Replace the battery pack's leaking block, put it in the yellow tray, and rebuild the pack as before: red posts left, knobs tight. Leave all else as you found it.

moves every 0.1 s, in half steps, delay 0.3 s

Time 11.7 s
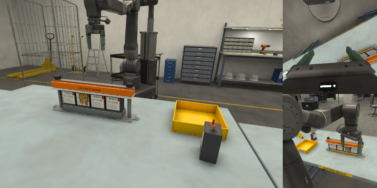C519 R434517488500600500578500438110e480444567

hold
B500503500
B499512500
R502500500 B498525500
B497538500
B497548500
B496555500
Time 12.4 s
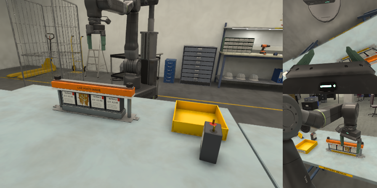C519 R436517487500600500578500438110e482444566

B496560500
B495563500
B495563500
B495561500
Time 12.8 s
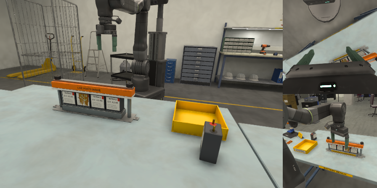C519 R454517474500600500578500438110e498444555

B496557500
B497551500
B497542500
B498531500
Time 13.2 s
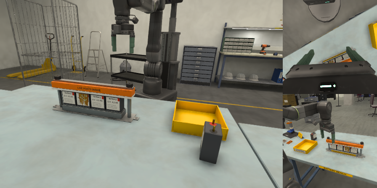C519 R474517460500600500578500438110e520444539

B499518500
B500507500
hold
hold
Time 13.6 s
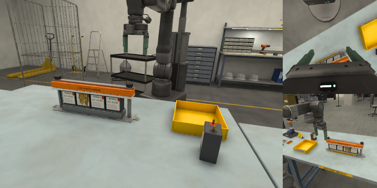C519 R491517449500600500578500438110e536444528

hold
hold
hold
R500498498500502500460
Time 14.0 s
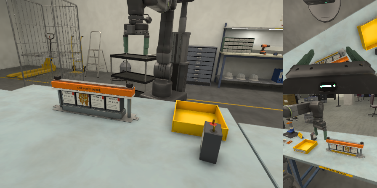C519 R491517449500600500578500438110e537444527

R500492484500516500460
R499486464500532500460
R495492436500550500500
R494502416500564500460
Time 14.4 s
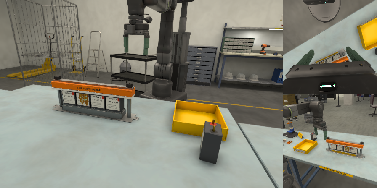C519 R491517448500600500577500436110e537444527

R494510406500570500460
R494510404498572500474
R494514406498572500500
R495522410500570500500
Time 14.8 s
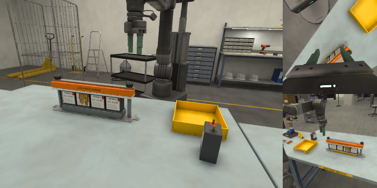C519 R490516433500600501545501411070e534445516

R495542424500570500500
R495556440498568500500
R499554466498554500500
R500542488498536500500
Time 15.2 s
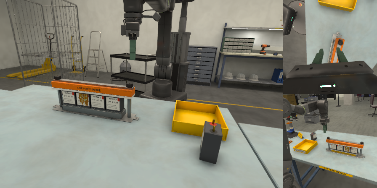C519 R489521412500600501493501400044e529450497

R500522500498518500500
hold
hold
hold
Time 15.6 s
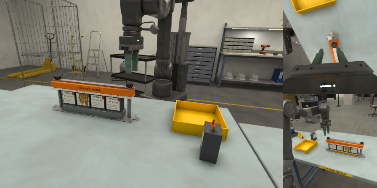C519 R489531405500600501460501408044e527454488

hold
hold
R501498506
R501496506
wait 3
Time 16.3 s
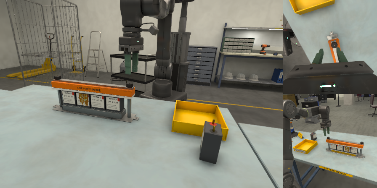C519 R489532405500600500458500409044e527454488

R497510494500532500500
R494522489500566500500
R494528485500580500500
R496528484500584502500
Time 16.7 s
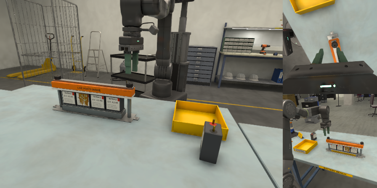C519 R489532406500600500455500410044e527454488

R496528488500586502500
R497528492498586500500
R497524496498580500500
R500520500500568500500
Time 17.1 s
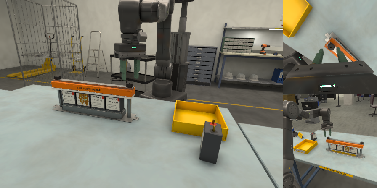C519 R488537402500600501416500445044e526456483

R500512502500540500500
hold
hold
hold
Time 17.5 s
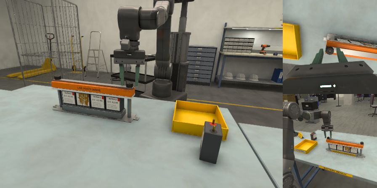C519 R487543401500600500400500505044e525457481

R500498502500500500460
R500498502500500500460
R500498502500500500460
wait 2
R500500502498500500473
R500500502498496500500
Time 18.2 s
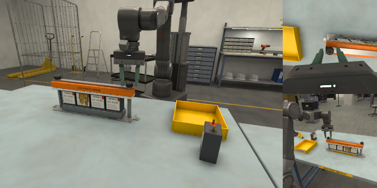C519 R487543401500600500400500507044e525458481

R500500502500470500500
R500500502500438500500
R500500502500412500500
R500500502500398500500
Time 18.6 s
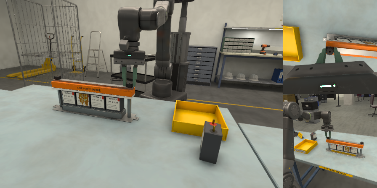C519 R487543401500600500400500506026e525457481

R500500502500392500500
R500500502500390500500
R500500502500390500500
R500500502500392500500
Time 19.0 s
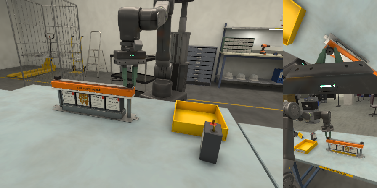C519 R487543401500600500414500448026e525457481

R500500502500392500500
R500500502500390500500
R500500502500390500500
R500500502500390500500
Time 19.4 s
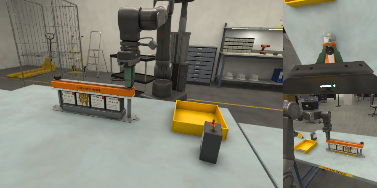C519 R487543401500600500480500402026e525457481

R500500502500390500500
R500500502500390500500
R500500502500392500500
R500500502500392502500
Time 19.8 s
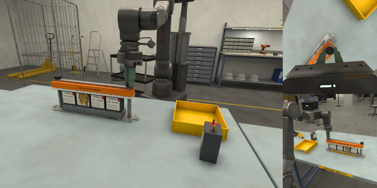C519 R487543401500600500549500413026e525457481

R500500502500390502500
R500500502500390502500
R500500502500390502500
R500502502500390502500
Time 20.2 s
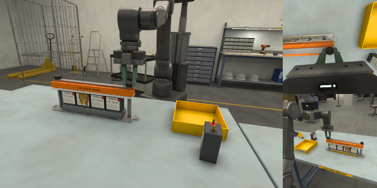C519 R487543401500600500599500487026e525457481

R500502502500390502500
R500502502500392502500
R500502502500392502500
R500502502498390502500
